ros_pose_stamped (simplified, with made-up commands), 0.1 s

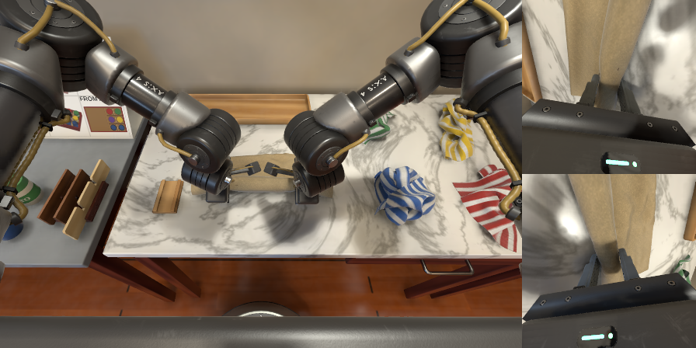R 476 -103 851, 45 0 -89, 89 0 45, 35. L 478 98 851, 45 0 -89, -89 1 -45, 35. Base. Head 0 54. Camera 123 0 1392, 58 0 -81, 0 -100 0
right_pose: {position: {x: 0.4757, y: -0.1033, z: 0.8513}, orientation: {x: 0.687, y: 0.688, z: 0.166, w: 0.164}}
right_gripper: {position: 0.0351}
left_pose: {position: {x: 0.4783, y: 0.0980, z: 0.8509}, orientation: {x: -0.684, y: 0.692, z: -0.163, w: 0.163}}
left_gripper: {position: 0.0349}
base: {forward: 0.0000, left: 0.0000, turn_left: 0.000}
head: {pan: 0.001, tilt: 0.950}

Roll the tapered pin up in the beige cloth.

right_pose: {position: {x: 0.4758, y: -0.1032, z: 0.8521}, orientation: {x: 0.687, y: 0.688, z: 0.166, w: 0.164}}
right_gripper: {position: 0.0322}
left_pose: {position: {x: 0.4781, y: 0.0981, z: 0.8511}, orientation: {x: -0.684, y: 0.692, z: -0.163, w: 0.163}}
left_gripper: {position: 0.0322}
base: {forward: -0.0001, left: 0.0000, turn_left: 0.000}
head: {pan: 0.004, tilt: 0.950}
